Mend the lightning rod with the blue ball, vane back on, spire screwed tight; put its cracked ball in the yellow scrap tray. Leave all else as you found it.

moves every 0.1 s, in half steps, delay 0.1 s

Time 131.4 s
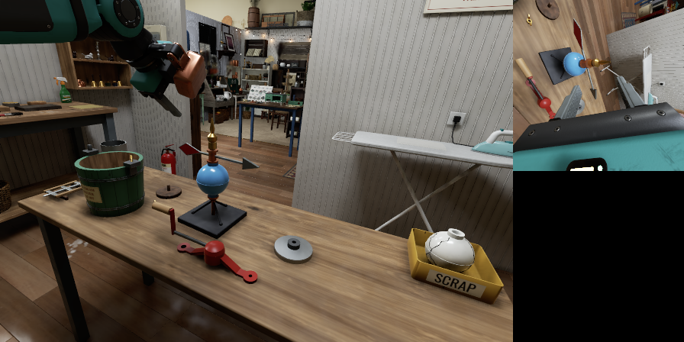C522 R459518403530566569532425557065

done
